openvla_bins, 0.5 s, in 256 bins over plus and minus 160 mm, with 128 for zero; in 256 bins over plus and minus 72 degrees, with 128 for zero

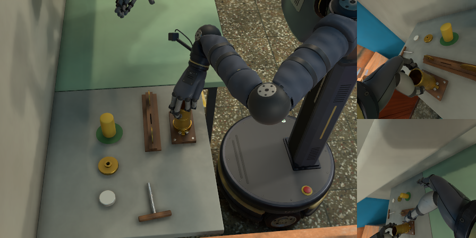R -137 -354 1304, 3 93 -37, -93 16 34, 96, tips 15 -12 123, 21 106 124, 4 106 125, -13 107 122, -28 104 102. L 13 -37 1245, -1 62 78, 51 -67 54, 48, tips 15 -15 124, 23 -78 125, 6 -78 125, -10 -40 66, -22 -39 60. Camera 1057, 1 -62 -78

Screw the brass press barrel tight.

128 128 128 128 128 128 255 128 128 128 128 128 128 128 128 128 128 128 128 128 128 128 128 129 128 128 144 148 79 129 111 125 128 135 126 128 135 126 128 128 126 129 127 126
